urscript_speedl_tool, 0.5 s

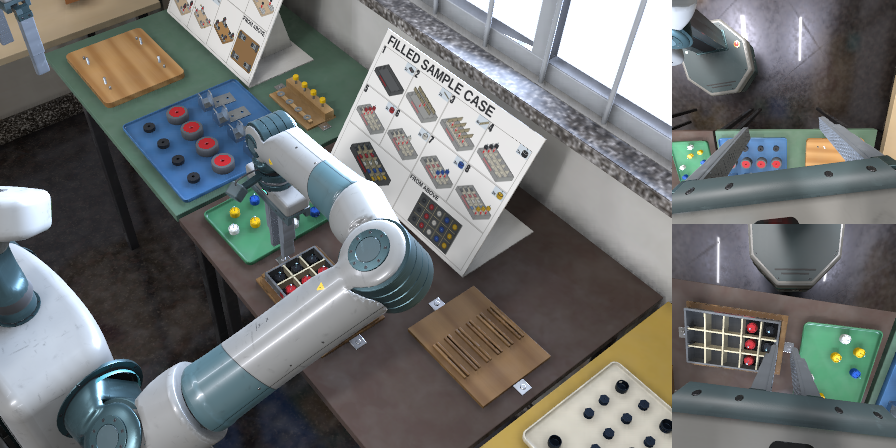R -106 1031 894, 0 100 -1, -59 0 80, 24. L -606 817 1200, 0 100 0, -70 0 71, 128. Base. Camera 1093, 0 74 68, 100 1 0

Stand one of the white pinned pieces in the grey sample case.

speedl(in_tool([-0.001, 0.004, 0.010, 0.00, 0.00, 0.00]), a=5) # right
rq_move(208) # right
speedl(in_tool([0.001, -0.001, -0.001, 0.00, 0.00, 0.00]), a=5) # left
rq_move(0) # left
set_base([0.000, 0.000, 0.000])
